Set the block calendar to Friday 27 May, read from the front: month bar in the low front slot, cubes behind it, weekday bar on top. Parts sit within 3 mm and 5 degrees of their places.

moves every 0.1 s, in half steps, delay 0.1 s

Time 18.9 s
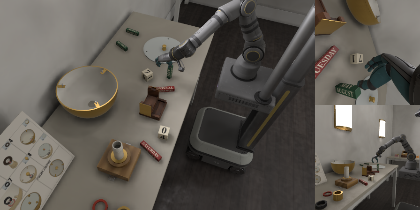C552 R520715483508594534402502518038t512514605i518565605m503565605e604635500

R500488531459470503500
R498490532458470501500
R497494535460470500500
R496496536460470500500
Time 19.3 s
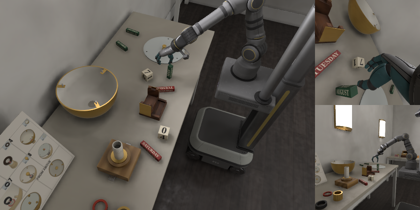C552 R520713487503599512400503501038t512514605i518565605m503565605e613632505

R494498537459470498500
R493498535458470496500
R493500535459470494500
R494506532461468493500
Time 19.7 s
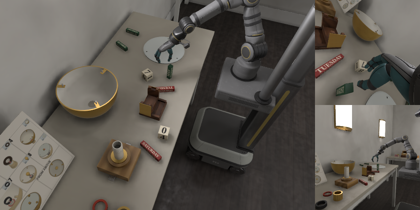C552 R520713491504599489401502483038t512514605i518565605m503565605e614638523

R493512530462468490500
R494516528461468488500
R494520523462470486500
R495524521462470483500
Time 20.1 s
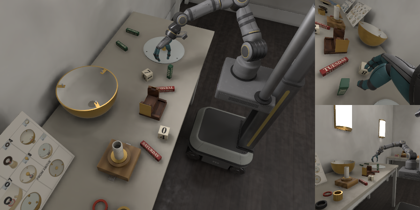C552 R519714495513594468406501465038t512514605i518565605m503565605e611654542

R496528515464470482500
R497530513464470482500
R501532506465470479500
R504534500466470477500
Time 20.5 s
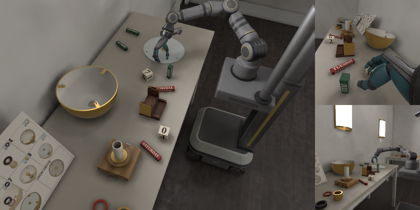C552 R519718498528584453414500449038t512514605i518565605m503565605e604671548

R510538493468470476500
R513538487470470475500
R520540481469470473500
R524538477471470474500
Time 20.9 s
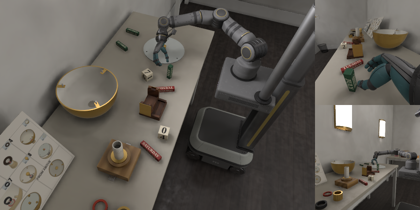C552 R520724497547569445424500435038t512514605i518565605m503565605e594684545

R524532477477474476500
R521524480484480481500
R514514488
R509506496496494496500
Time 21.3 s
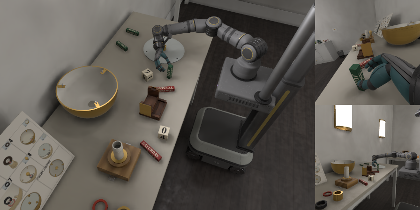C552 R525729493564553444435500424038t512514605i518565605m503565605e587693540

hold
R500500500
hold
hold
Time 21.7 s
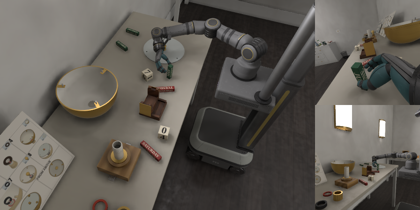C552 R526730493567550445437499423038t512514605i518565605m503565605e587694539

hold
R507500496499502498500t501506500i500495500m501495500
R513504494e513504513
R513504494t500506500m500495500e513506513
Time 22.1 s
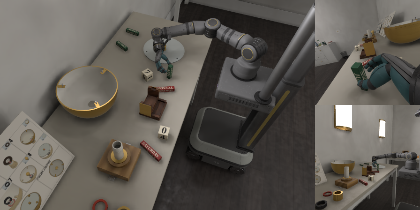C552 R526730492567550445436500423031t513518605i518562605m504561605e587694540

R511504495502500499500t500505500i500496500m500495500
R506504495t500504500i500496500m500495500
Rt500504500i500496500m500495500
Rt500504500i500496500m500495500
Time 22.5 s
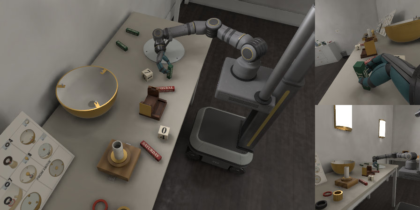C552 R528731491567550445436500423021t513523605i518557605m504556605e589694541

Rt500499500i500496500m500499500
Ri500496501
Rt500503499i500501500m500498499
Rt500509498i500498499m500497499
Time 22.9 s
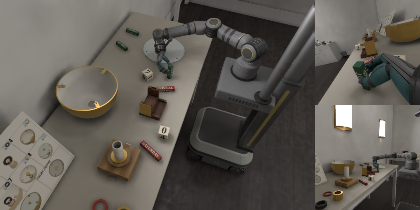C552 R528731491567550445436500423021t513521605i518554606m504555605e589694541

Rt501514497i500495498m500495499
Rt501515496i500492497m500494498
R502494499
R502480499501496502500
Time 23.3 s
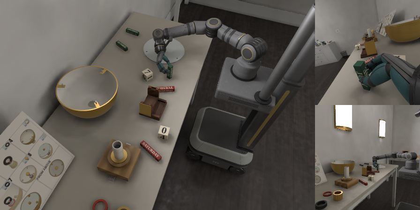C552 R528731491567550445436500423017t513525604i518554605m503554606e589694541

R500464496504490504500
R497450490508478512500
R496442482513470516500
R495442473514464520500
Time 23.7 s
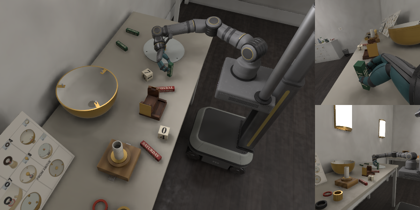C552 R528725490569554452442500418017t513525604i518554605m503554605e587692540

R495446469515460521500
R495452464516460523500
R496458462514460524500
R495462460514460524500
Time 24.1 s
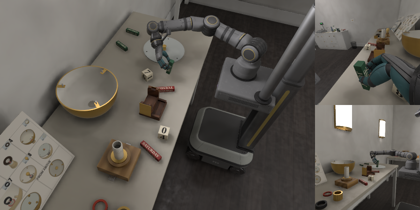C552 R527717486570566473461502408017t513525604i518554605m503554605e581685531

R495466460513460525500
R495470458510460524500
R496472457508460525500
R496474457508460525500
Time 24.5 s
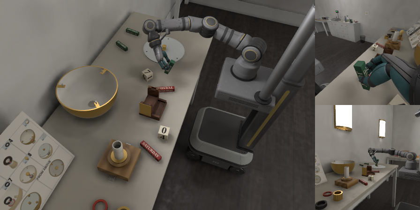C552 R526712479564577493483505402017t513525604i518554605m503554605e576680521

R497474459507460528500
R497476459505460529500
R497478459503462528500
R499482458503462528500
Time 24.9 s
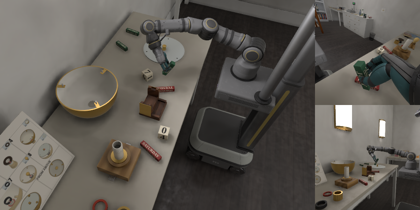C552 R524708473550586509505508400017t513525604i518554605m503554605e573677511

R499482458503462528500
R499484458501460529500
R497484459498460528500
R497486459496460529500
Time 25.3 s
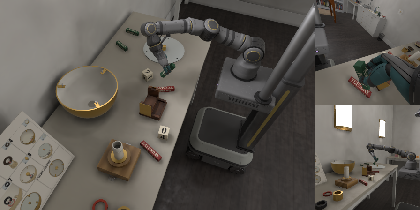C552 R523706465530593521528512405017t513525604i518554605m503554605e573673503

R497488459495462530500
R498488461494462528500e502490486
R498490461492462529500
R498492461491462527500
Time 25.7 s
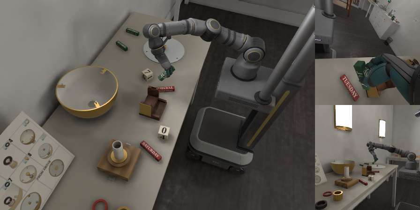C552 R522704459512597522544515412017t513525604i518554605m503554605e573671501

R498492461489462528500
R498494461488462526500
R496496462487460527500
R496498462484462526500
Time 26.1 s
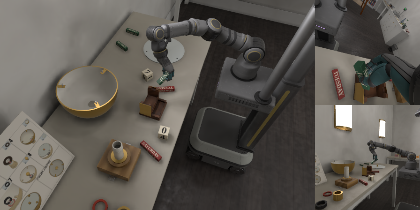C552 R521703451490598516562518424017t513525604i518554605m503554605e574669499

R496500462483462524500
R496502462482462522500t500513496m501493497
R496504462480462523500
R496508462479462521500
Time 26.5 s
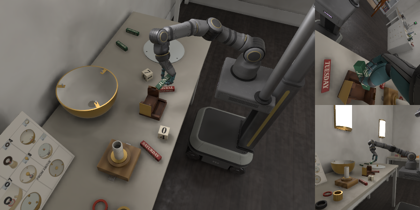C552 R520704444474597502575521437017t513524604i518554605m504554605e574669499

R495510464477462521500
R494516465476462519500
R494520465476462519500
R495530467475462517500
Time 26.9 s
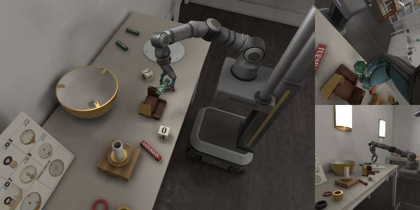C552 R518706438466593485584523450017t513524604i518554605m504554605e573670500

R495536471474464515500e489538510
R496540482477470512500e488540513
R499536489481476507500
R500524496
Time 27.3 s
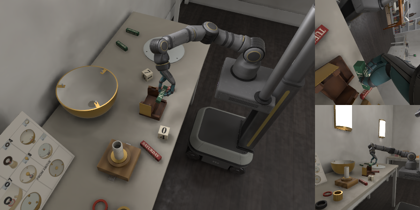C552 R517712432464587466590524464017t513524604i518554605m504554605e572676502

R500512500495492503500
hold
R501500502
hold
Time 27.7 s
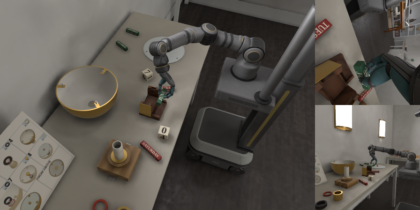C552 R517714432464585461592524468017t513524604i518554605m504554605e571678503

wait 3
R502498504
hold
hold
Rt501514496i499493498
hold
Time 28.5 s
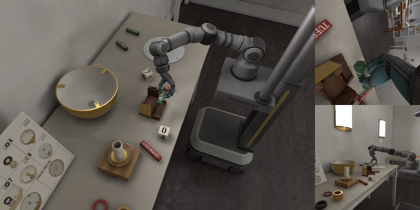C552 R518714432464585461592524468017t513524604i518554605m504554605e571678503

hold
R502532504502500504500
R502566504502500508500
R502586504
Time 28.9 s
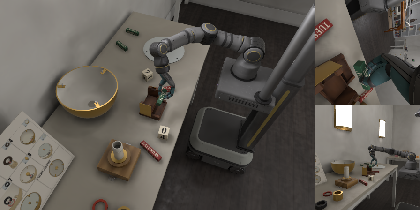C552 R518717432463585462591525468017t513524604i518554605m504554605e571678503

R501582502502500504500
R500566500504498500500
R500550500508500498500
R499532498510500497500
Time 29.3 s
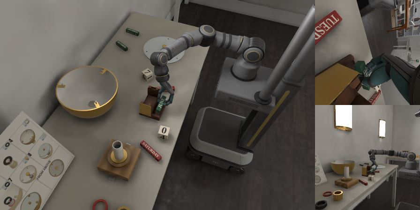C552 R518730432462585463591528469017t513524604i518554605m504554605e571683506

R499518498
R499508498
R501504497
R501506502496500502500
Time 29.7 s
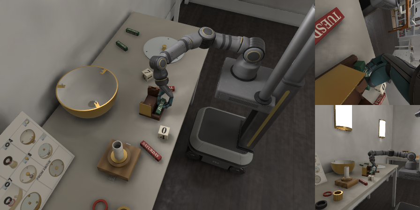C552 R517733432463586466591528470017t513524604i518554605m504554605e570684503

R502510504492500502500
R501514506488500504500
R503514505487500504500e505524533
R501510506488500504500e505520529
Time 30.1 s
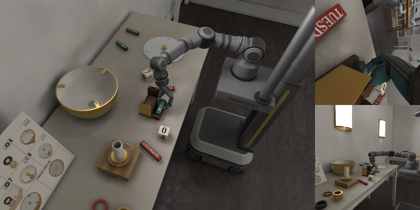C552 R517736432461584462591528468017t513524604i518554605m504554605e570686507

R502504504
hold
hold
hold
R501500502t501507498i500496499m500497499
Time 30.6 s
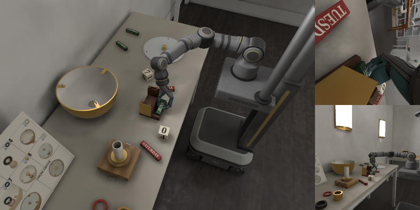C552 R518736432461582459591527468017t513524604i518554605m504554605e571688508

Rt500499500i500499500m500499500
Ri500501500m500501500
R501498502t500499500i500502500m500502500
R501494502t500499500i500503500m500503500
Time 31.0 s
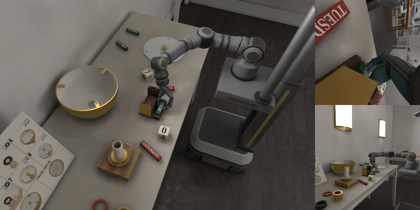C552 R518737432461582459591527468020t513522605i518555605m504555605e571688508

R503490501t500498500i500503500m500503500
R504480500t500497500m500503500
R506470499i500501500
R510458497t500499500
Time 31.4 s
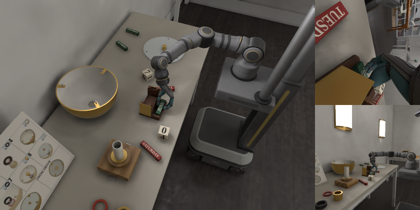C552 R518735432461582459591527468026t513520605i518558605m504558605e571687509

R510452497t500499500m500501500
R508462498i500501500
hold
R503492501m499501500
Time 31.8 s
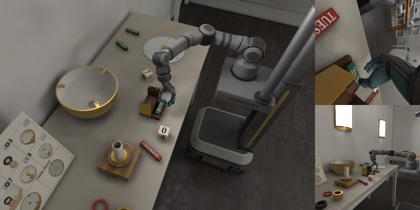C552 R519728431460582459591527468028t513519605i518559605m504559605e571683509

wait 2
Ri500501501
R501498497500504500500t500494500i500506501m500505500
R502496490504510498500t500489500i500511500m500511500
R501496479506522495500t500484500i500515500m500515500
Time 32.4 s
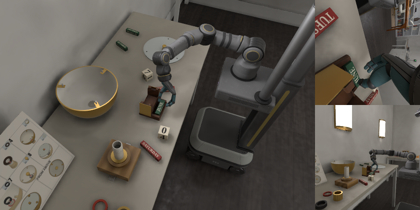C552 R519728431460582460590527467034t513516605i518563606m503563605e571683509

R502494468509532491500i500512500m500512500
R503492461510540488500
R502492459510544488500
R501490457509544487500
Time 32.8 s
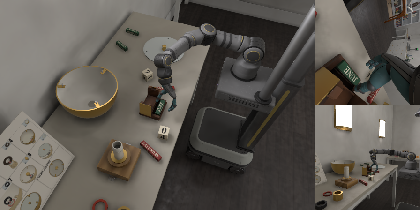C552 R520727426458586472584525452061t513503605i518576606m503576605e571681506

R501492457508544485500
R502492459507546483500e497492459
R500492460507546483500e500494460
R500492460505546484500e501496462
